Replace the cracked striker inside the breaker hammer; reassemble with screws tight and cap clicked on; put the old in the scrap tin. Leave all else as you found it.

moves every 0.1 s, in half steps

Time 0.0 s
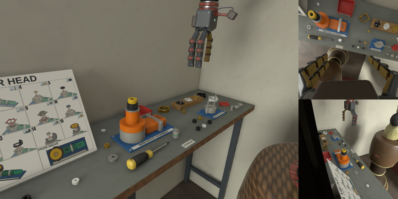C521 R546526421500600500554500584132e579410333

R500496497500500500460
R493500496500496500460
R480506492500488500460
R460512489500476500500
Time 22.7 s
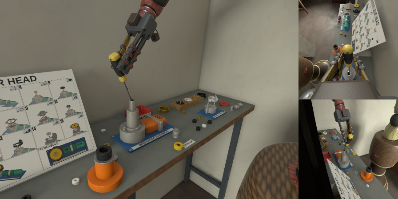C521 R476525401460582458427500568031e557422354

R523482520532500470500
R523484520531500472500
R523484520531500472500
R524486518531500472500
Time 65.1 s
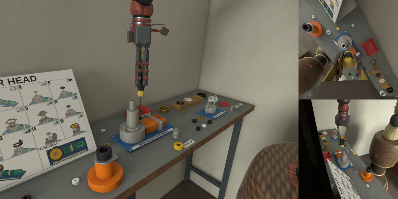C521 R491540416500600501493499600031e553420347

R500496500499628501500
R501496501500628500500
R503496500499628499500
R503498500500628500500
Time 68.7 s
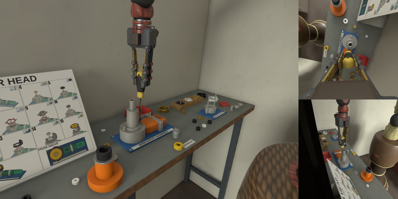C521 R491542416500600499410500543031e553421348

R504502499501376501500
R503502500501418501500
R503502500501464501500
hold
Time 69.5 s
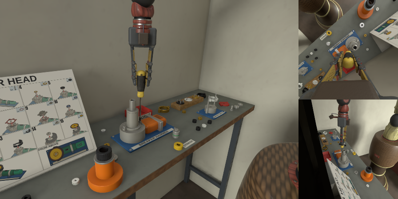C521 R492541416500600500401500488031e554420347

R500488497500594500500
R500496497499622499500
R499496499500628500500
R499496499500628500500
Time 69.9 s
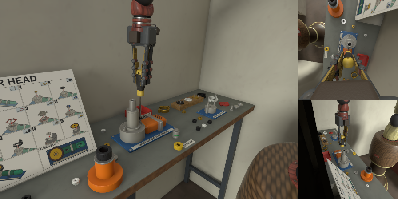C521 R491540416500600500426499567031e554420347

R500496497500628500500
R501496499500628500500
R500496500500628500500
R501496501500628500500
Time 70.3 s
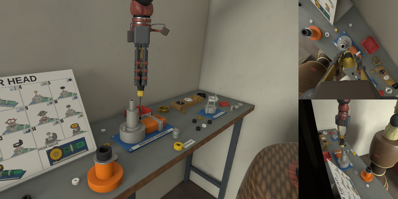C521 R491540416500600501505499600031e554420347

R501496501499628501500
R501496501499628501500
R501496501499628501500
R503496500499628499500
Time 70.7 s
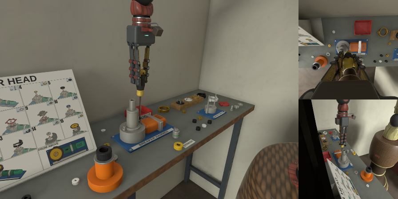C521 R491540416499600500580500560031e553420347

R503498500499628499500
R503496500500630500500
R506496500500630500500
R507496499500628500500
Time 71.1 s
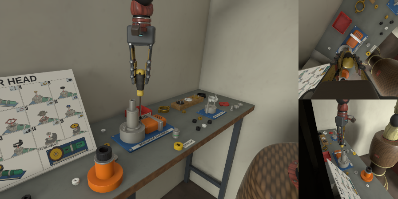C521 R491540417500600500597500475031e553420348

R506496497500628500500
R503496497500628500500
R503496497500628500500
R503498497500628500500
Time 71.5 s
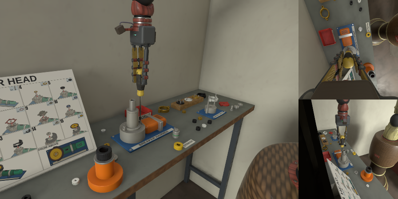C521 R492540416500600500552500414031e554420348

R504498499500620500500
R503506497500580500500
R501512499500526500500
R501512499500456500500
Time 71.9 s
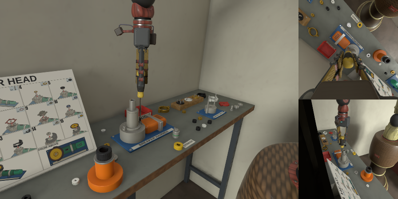C521 R492541416500600500501500400031e553421348

R500504500501404501500
R500502500501378501500
R500502500501372501500
R500502500500370500500
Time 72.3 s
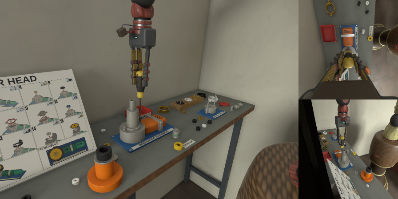C521 R492542417500600500573500432031e553421348

R500502500500370500500
R499502499501370501500
R500502497501370501500
R500502497501368501500
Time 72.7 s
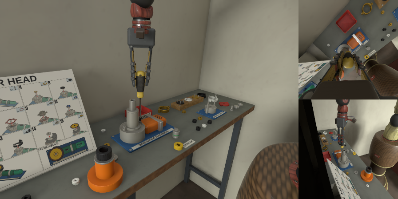C521 R491542417500600500599500514031e553421349

R500502497501370501500
R500502497501370501500
R501502496501370501500
R501502496501370501500
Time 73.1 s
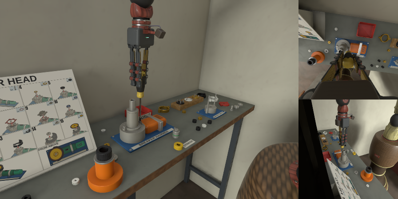C521 R491542416500600500551500586031e553421348

R503502497501370501500
R503502497503368500500
R503502497503368500500
R504502496503370500500
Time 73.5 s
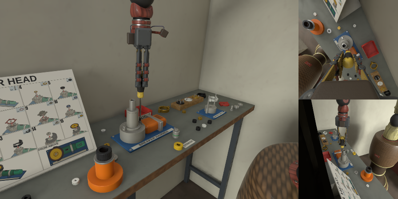C521 R491542416500600500465500594031e553421348

R506502497501370501500
R504502499501370501500
R504502499501370501500
R504502499503370500500
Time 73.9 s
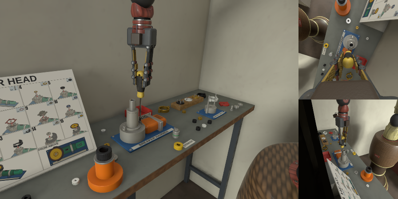C521 R491542416500600499410500543031e553421348

R504502499503378500500
R503502500501418501500
R503502500501464501500
hold
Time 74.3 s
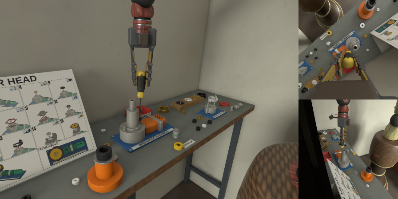C521 R492542416500600500401500486031e553421348

hold
R501494499
R501486499501508501500
R500484497500548500500
R500488497500594500500
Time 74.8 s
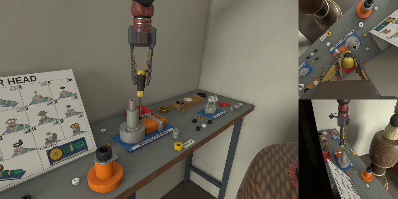C521 R491540416499600500400499498031e554420347

R501494496500622500500
R500496497500628500500
R499496499500628500500
R499496501500628500500
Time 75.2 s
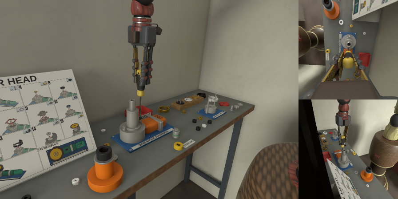C521 R491540415499600500433499575031e554420347

R499496501500628500500
R500496500500628500500
R500496500500628500500
R501496501499628501500
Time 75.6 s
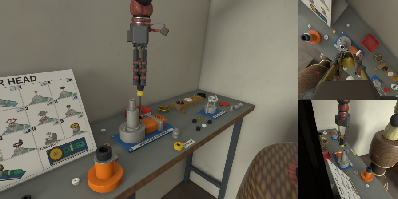C521 R491540416500600501516499599031e553420347

R501496501499628501500
R504498501499628501500
R504498501499628499500
R504496501499628499500
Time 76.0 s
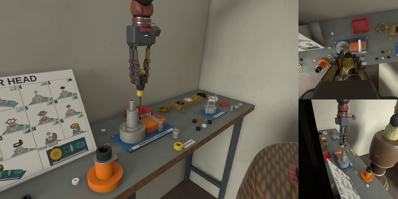C521 R491540416500600500586500550031e553420348

R504496501500630500500
R504496499500630500500
R506496497500628500500
R504496499500628500500
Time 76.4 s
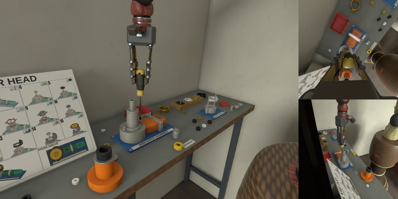C521 R491540417500600500593500464031e553420348

R504496499500628500500
R506496497500628500500
R504496496500628500500
R504498496500620500500
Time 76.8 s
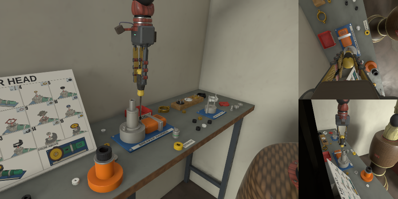C521 R492540417500600500532500405031e554420347

R503506497500580500500
R501514499500526500500
R500512500500456500500
R500504500500404500500
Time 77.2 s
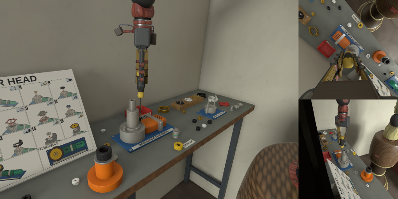C521 R492542416500600500508500400031e553421348

R500504500501378501500
R500504500501372501500
R500504500501370501500
R500504500500370500500
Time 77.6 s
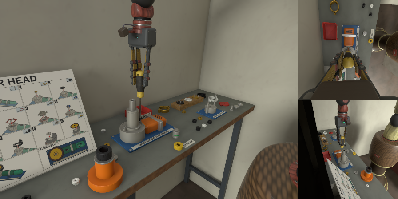C521 R492542417500600500573500432031e553421349

R499504499500370500500
R500504497501370501500
R501504496501368501500
R501504496501368501500
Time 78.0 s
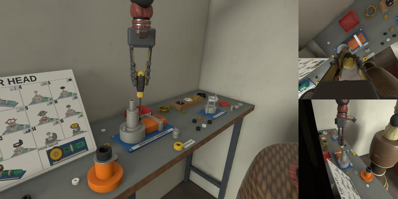C521 R491541417500600500597500525031e553421349

R501504496501370501500
R501504496500370500500
R501504496501370501500
R501504496503370500500
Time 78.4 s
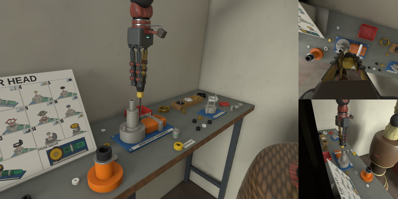C521 R491541416500600500542501591031e553421348

R504504496503370500500
R504504496501368501500
R506504497501368501500
R504504499503370500500
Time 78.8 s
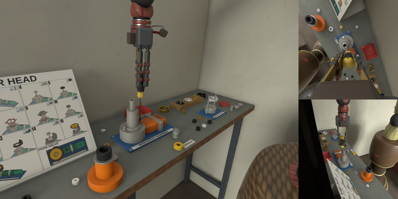C521 R491541416499600500455500589031e553421348

R504504499503370500500
R504504499503370500500
R504504499501370501500
R506504500501378501500
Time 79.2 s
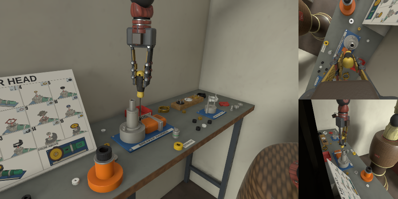C521 R491541416500600499402500522031e553421348

R504504499501418501500
R504504499501464501500
hold
hold
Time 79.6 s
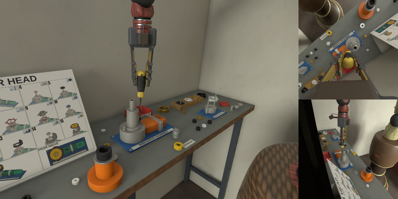C521 R492541416500600499401500486031e553421348

R503494497
R503486497501506501500
R501484496501548501500
R500488497500594500500
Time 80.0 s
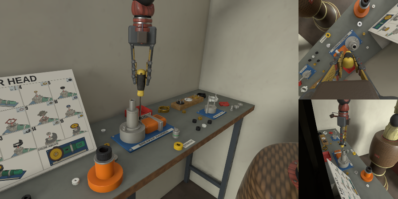C521 R492540415499600500400499507031e554420347

R500494497500622500500
R499496499499628499500
R497496500500628500500
R497496500500628500500
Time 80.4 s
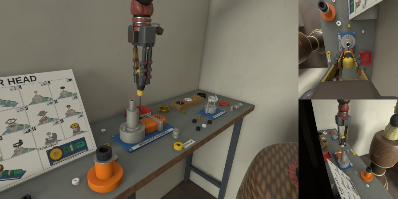C521 R491540416500600500442499581031e554420347

R500496500500628500500
R500496500500628500500
R500496503500628500500
R500496503500630500500
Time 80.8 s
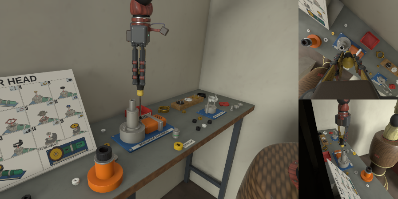C521 R491540416500600501515499599031e553420347

R501496501499630501500
R504496501499628501500
R504496501500628500500
R504496501500628500500
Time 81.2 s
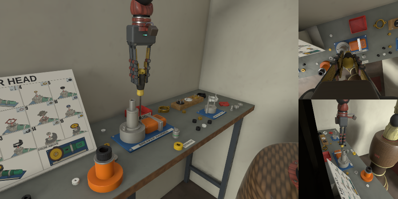C521 R491540417500600500587500550031e553420348

R504498501500628500500
R506498500499628501500
R507496499499628501500
R506496497500628500500
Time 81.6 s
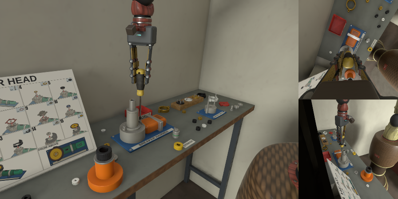C521 R492540417499600500589501455031e554420348

R506496497500628500500
R504496496500628500500
R504496496500630500500
R504498496500620500500
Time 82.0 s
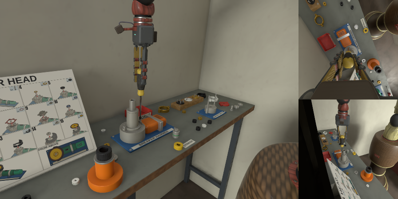C521 R492540416500600500521500402031e554420347

R503506497500580500500
R501514499500526500500
R500512500500456500500
R501504501500404500500
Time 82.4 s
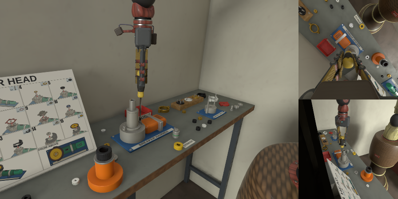C521 R492541417500600500517500402031e553421348

R500504503500378500500
R500502500500372500500
R500502500501370501500
R499502499501370501500
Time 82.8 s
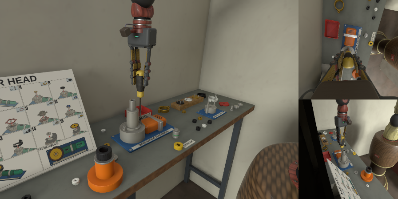C521 R491541417499600500587500450031e553421348

R499502499501370501500
R499502499501370499500
R500502497501370501500
R501502496501370501500
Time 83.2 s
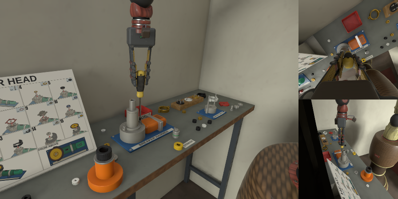C521 R491541417500600500594500535031e552421349

R501502496501368501500
R501502496503368500500
R501502496503370500500
R501502496503370500500
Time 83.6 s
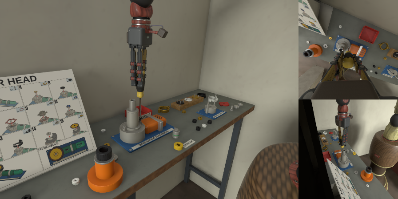C521 R491541416500600500531500595031e553421348

R504502496501370501500
R504502496501370501500
R504502496501370501500
R504502496503370500500
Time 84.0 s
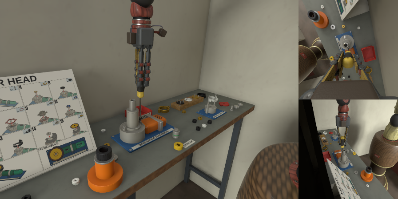C521 R491541415500600499446500584031e553421348

R506502497503370500500
R504504499501370501500
R506504500501368501500
R506502500501376501500
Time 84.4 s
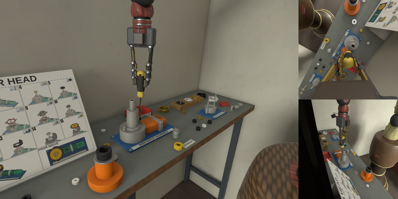C521 R492541415500600499401500511031e553421348

R504504499501418501500
hold
hold
hold
R501494499
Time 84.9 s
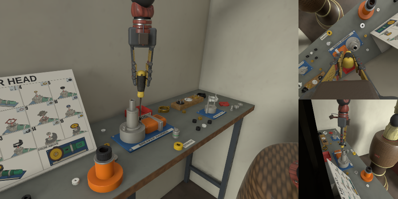C521 R492541415500600500401500487031e553421348

R503486497501506501500
R503484497501548501500
R501486496501594501500
R500494497500622500500
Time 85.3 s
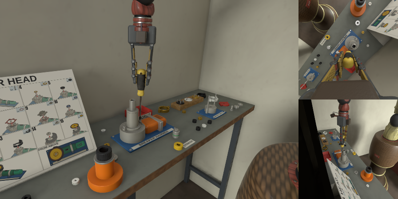C521 R492540415499600500402499518031e554420346

R496496499499628499500
R497498500499628499500
R497496500500628500500
R500496500500628500500
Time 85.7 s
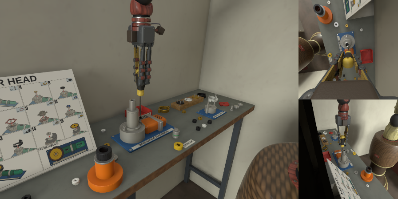C521 R491540415500600500451500587031e554420347

R500496500500628500500
R500496503500628500500
R500496503500628500500
R503496503500628500500
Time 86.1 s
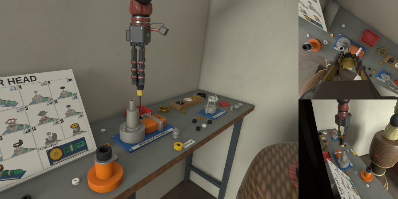C521 R491540416500600500526500597031e553420347

R504496501500628500500
R504496501500630500500
R504496501500630500500
R504498501500628500500
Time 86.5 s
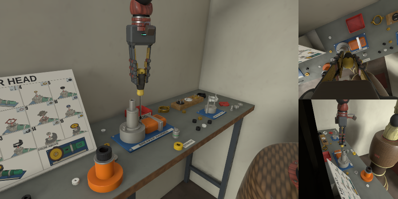C521 R491539417500600500596500530031e553420348

R506496500500628500500
R506496500501628501500
R506496497501628501500
R506496497500628500500
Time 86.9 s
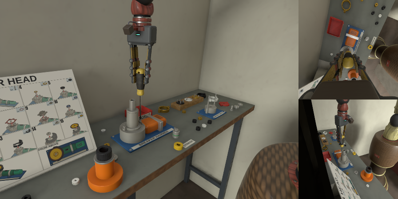C521 R492540417500600501583500445031e554420348

R506496497499628501500
R503496497500628500500
R504500496500620500500
R504506496500580500500
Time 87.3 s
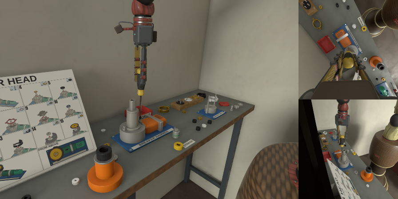C521 R492540417500600500512500401031e554420347

R503514497500526500500
R500510500500460500500
R499504501500410500500
R499502501500384500500
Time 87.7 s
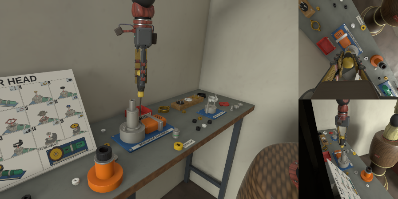C521 R492541417500600500526500403031e553421348

R500502500501378501500
R500502500501378501500
R499502499501376501500
R499504499500376500500
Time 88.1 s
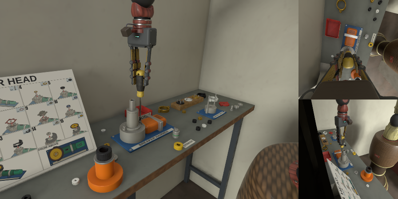C521 R491541417500600500583500445031e553421348

R499504499500376500500
R500504497501378501500
R501504496501378501500
R500504494501376501500
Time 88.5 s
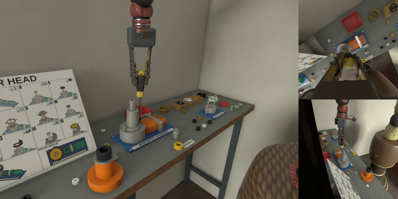C521 R491541417500600500594500535031e553421349

R500504494501376501500
R501504496500376500500
R503504494500376500500
R503504494501376501500
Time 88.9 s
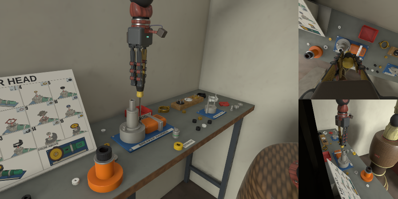C521 R490541416500600500536501593031e552421348

R504504493503378500500
R504504496503378500500
R504504496500376500500
R506504497500376500500
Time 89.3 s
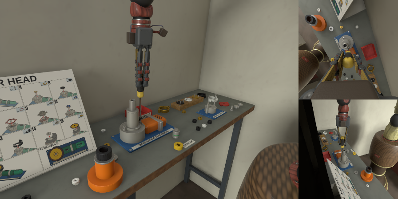C521 R491541415500600500455500589031e553421348

R506502497501384501500
R506502497501424501500
R504502499503466500500
hold
